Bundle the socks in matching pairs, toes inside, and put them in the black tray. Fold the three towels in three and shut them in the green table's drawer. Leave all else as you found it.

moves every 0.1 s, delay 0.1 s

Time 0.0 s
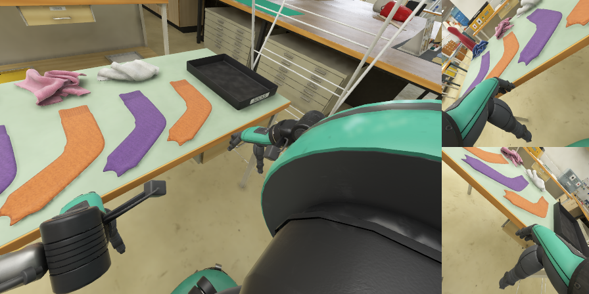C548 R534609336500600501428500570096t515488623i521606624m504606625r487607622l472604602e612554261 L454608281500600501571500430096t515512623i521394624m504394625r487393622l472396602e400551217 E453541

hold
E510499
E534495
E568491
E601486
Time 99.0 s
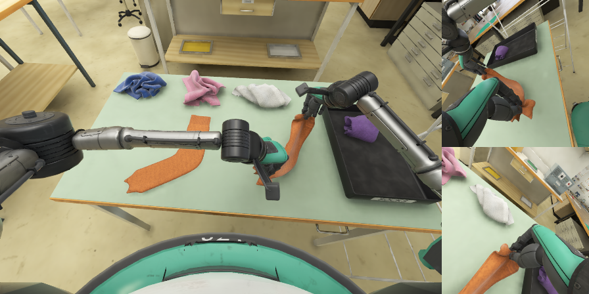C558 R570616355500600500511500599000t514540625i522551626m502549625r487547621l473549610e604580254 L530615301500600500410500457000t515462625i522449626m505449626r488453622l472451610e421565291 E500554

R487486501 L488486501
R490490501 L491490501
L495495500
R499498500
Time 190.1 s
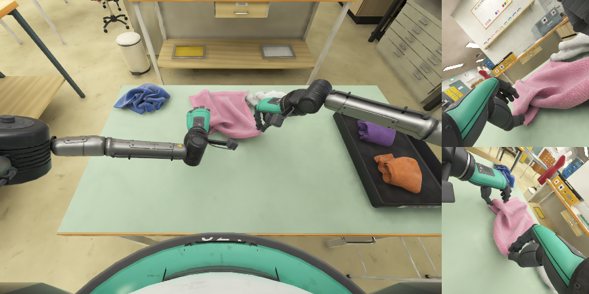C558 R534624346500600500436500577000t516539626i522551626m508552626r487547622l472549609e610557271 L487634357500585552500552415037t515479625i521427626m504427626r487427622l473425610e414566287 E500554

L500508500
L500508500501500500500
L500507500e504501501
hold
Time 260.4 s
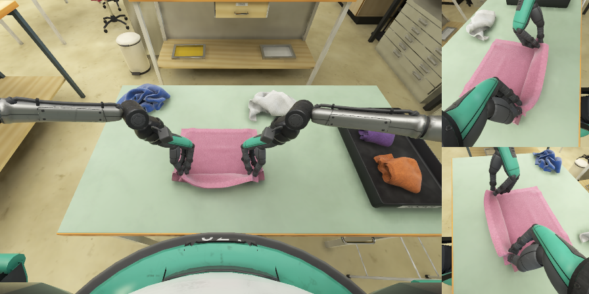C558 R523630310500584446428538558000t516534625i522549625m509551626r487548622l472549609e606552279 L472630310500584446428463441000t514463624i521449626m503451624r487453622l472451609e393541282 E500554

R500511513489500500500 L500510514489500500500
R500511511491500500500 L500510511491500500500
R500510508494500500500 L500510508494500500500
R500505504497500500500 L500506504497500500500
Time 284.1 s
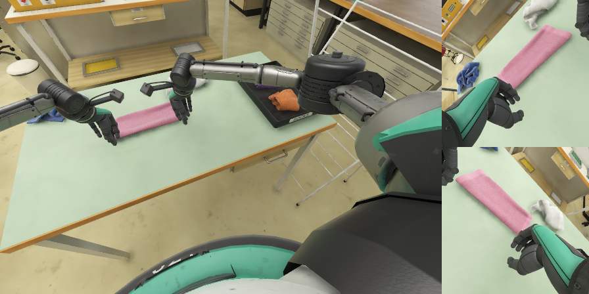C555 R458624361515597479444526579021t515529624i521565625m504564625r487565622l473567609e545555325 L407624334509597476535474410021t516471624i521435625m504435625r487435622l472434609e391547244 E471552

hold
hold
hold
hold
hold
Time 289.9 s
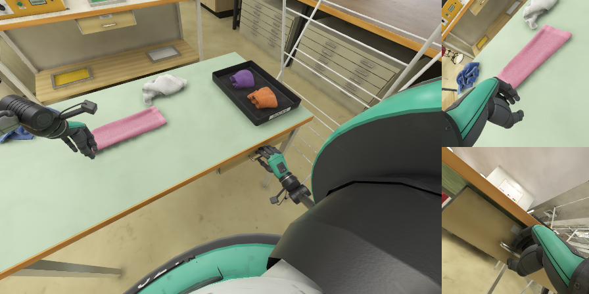C555 R547673358456553572472415546018t516533623i521566624m504567624r487570622l473572609e568603266 L402624329511597476540474412021t516471624i521435625m504435625r487435622l472434609e390547238 E469552

R500500500t499491502m500504501
Rm500504501
Rt500502500i500498500m500498500r500497500l500497500
R499500501t500505500i500495500m500496500r500495500l500495500
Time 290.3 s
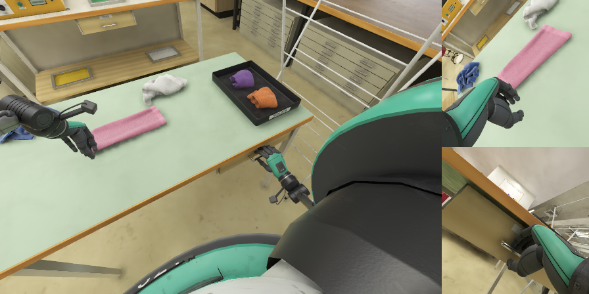C555 R547673358456554572472416546027t515525624i521567625m504568625r487569622l473572609e568603266 L402623329511597476540474412021t516471624i521435625m504435625r487435622l472434609e390547238 E469552

Ri500495500m500496500r500495500l500495500
Rt500504500i500495500m500495500r500495500l500495500
Rt500504500i500495500m500496500r500495500l500495500
Ri500495500m500495500r500495500l500495500
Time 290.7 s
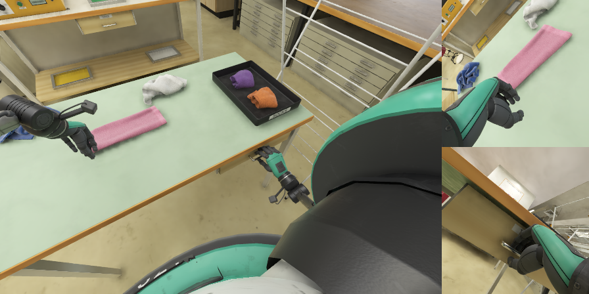C555 R546673359456554572472416546015t515531624i521561626m504562625r487563622l472565609e568603266 L402624329511597476540474412021t516471624i521435625m504435625r487435622l472434609e390547238 E469552

Rt500504500i500495500m500495500r500495500l500495500
Rt500504500i500494500m500495500r500494500l500495500
Rt500504500i500494500m500495500r500494500l500495500
Rt500504500i500494500m500495500r500494500l500495500
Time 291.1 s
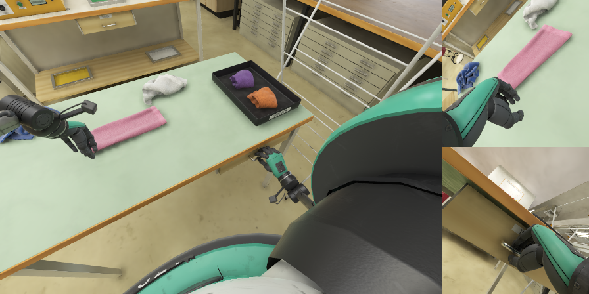C555 R546673359456554572472416546004t515536624i521554626m504556625r487556622l472558609e568603266 L402624329511597476540474412021t516471624i521435625m504435625r487435622l472434609e390547238 E469552

Rt500504500m500495500r500495500l500494500
Rt500504500
Rt500504500l500499500
Rt500506498i500494498m500499499r500497500l501498499
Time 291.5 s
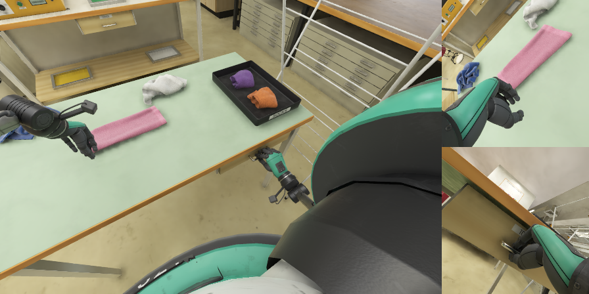C555 R546673359456554572472416546000t515539625i521552626m504551625r487551622l472554610e568603266 L402624329511597476540474412021t516471624i521435625m504435625r487435622l472434609e390547238 E469552

Rt502521491i499486494m500495497r500496500l501497499
Rt505533482i497478490m501492495
Rt505536479i496477488m501491495
Rl501496499
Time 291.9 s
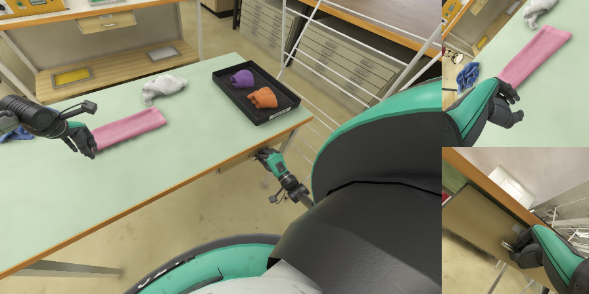C555 R546674359456554572472416546000t515543623i522550626m505547623r487547622l472554610e568603266 L402624329511597476540474412021t516471624i521435625m504435625r487435622l472434609e390547238 E469552

Ri496476488m500493497l502496499
R501498498i496477488l502495498
R503498495t506533481
R506499490
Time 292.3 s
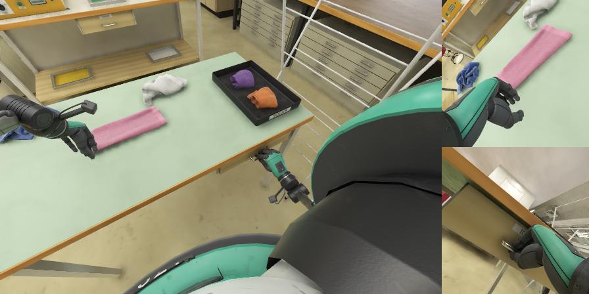C555 R546674358456554572472416546000t515543623i522549625m504545623r487547622l472554610e568603265 L402624329511597476540474412021t516471624i521435625m504435625r487435622l472434609e390547238 E469552

R509499485
R511499482
R512499479
R514499478
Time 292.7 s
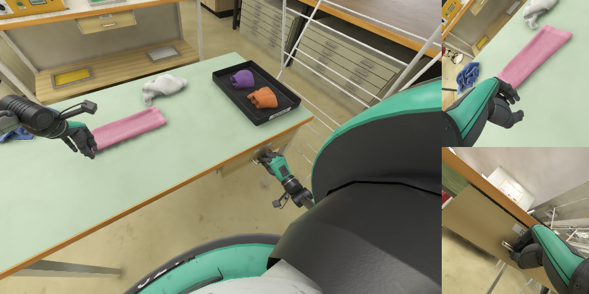C555 R550674352456554572472416546000t515543623i522549625m504545623r487547622l472554610e570603261 L402624329511597476540474412021t516471624i521435625m504435625r487435622l472434609e390547238 E469552

R514499477
R514499477
R514499477
R514499476i496476488
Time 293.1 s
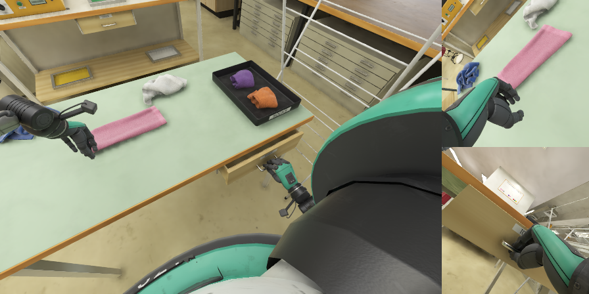C555 R555674344456554572472416546000t515543623i522549625m504545623r487547622l472554610e573602254 L402624329511597476540474412021t516471624i521435625m504435625r487435622l472434609e390547238 E469552

R514499476
R514499477
R514499477t506534481i496475487
R514499477
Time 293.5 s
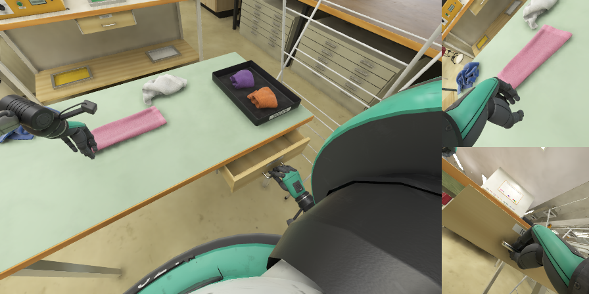C555 R560674336456554572471416546000t515543623i522550626m504545623r487547622l472554609e576600249 L402624329511597476540474412021t516471624i521435625m504435625r487435622l472434609e390547238 E469552

R513499478l503496499
R512499480
R510499483
R509499486
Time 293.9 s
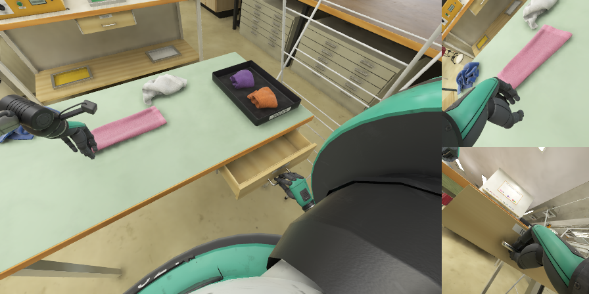C555 R564674328456554572472416546000t515543623i522550625m504545623r487547622l472554610e577599245 L402624329511597476540474412021t516471624i521435625m504435625r487435622l472434609e390547238 E469552

R506499491
hold
hold
hold
R506499491
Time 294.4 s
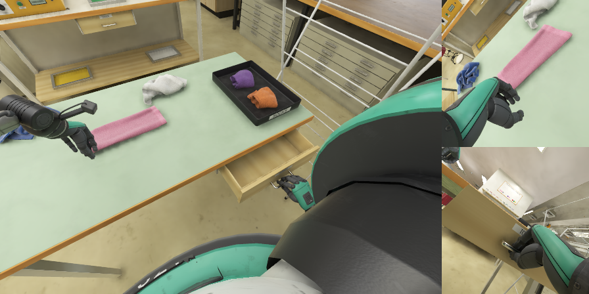C555 R565674327456554572472416546000t515543623i522550625m504545623r487547622l472554610e578598245 L402624329511597476540474412021t516471624i521435625m504435625r487435622l472434609e390547238 E469552

R510499484t507534481l501495498
R513499479
R513499480
R513499480
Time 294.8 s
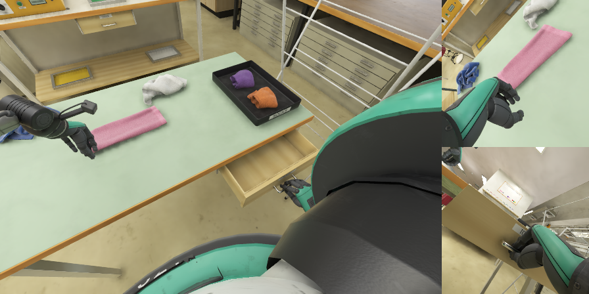C555 R569674321456554572472416546000t515543623i522550625m504545623r487547622l472554610e579597242 L402624329511597476540474412021t516471624i521435625m504435625r487435622l472434609e390547238 E469552

R512499481
R508499487
hold
Rl502495498
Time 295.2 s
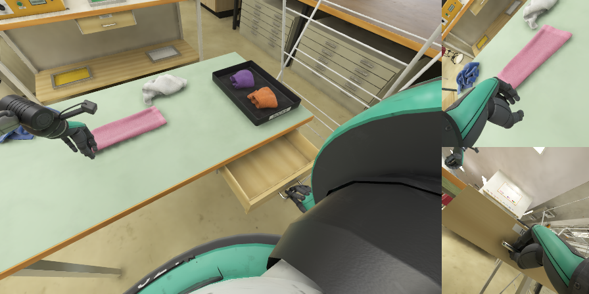C555 R572674316456554572472416546000t515543623i522549625m504545623r487547622l472554610e580597241 L402624329511597476540474412021t516471624i521435625m504435625r487435622l472434609e390547238 E469552

R502499498
R502499497
R505499493
R508499488
R510499484t508533481
R510499485
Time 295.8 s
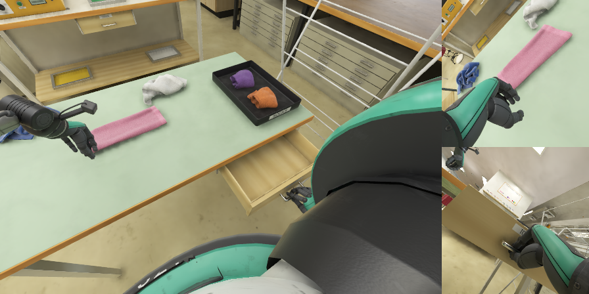C555 R574673313456554572471416546000t515543623i522549625m504545623r487547622l472554610e580596240 L402624329511597476540474412021t516471624i521435625m504435625r487435622l472434609e390547238 E469552

R507499489
hold
hold
hold
R505499493
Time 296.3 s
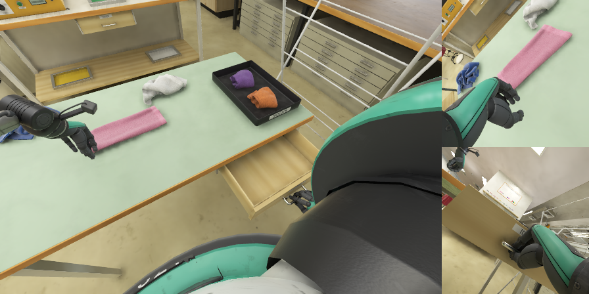C555 R575673311456554572472416546000t515543623i522549625m504545622r487547622l472554610e581596240 L402624329511597476540474412021t516471624i521435625m504435625r487435622l472434609e390547238 E469552

R508499489
R509499486
R509499487
R506499490l502495498
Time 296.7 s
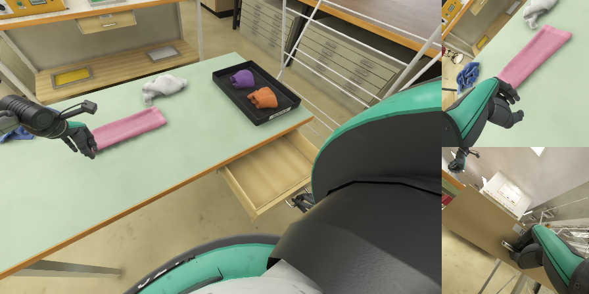C555 R577673307456554572472416546000t515543623i522549625m504545622r487547622l472554610e581595239 L402624329511597476540474412021t516471624i521435625m504435625r487435622l472434609e390547238 E469552

R504499495
hold
hold
R504499494t508533482
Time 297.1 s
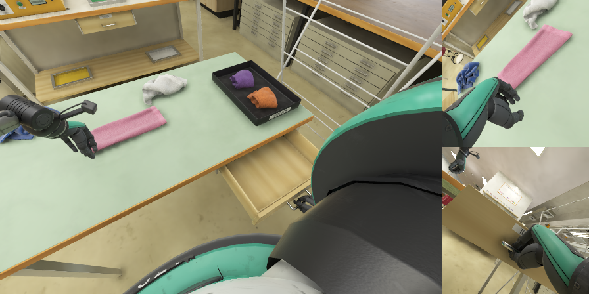C555 R578673306456554572471416546000t515543623i522549625m504545622r487547622l472554609e581595239 L402624329511597476540474412021t516471624i521435625m504435625r487435622l472434609e390547238 E469552

R507499490
R509499487
R508499488
R506499491
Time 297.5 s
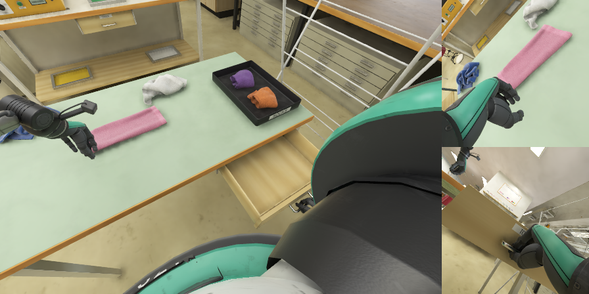C555 R580673302456554572471416546000t515543623i522549625m504545622r487547622l472554609e582595239 L402624329511597476540474412021t516471624i521435625m504435625r487435622l472434609e390547238 E469552

hold
hold
hold
R504499494
R507499490
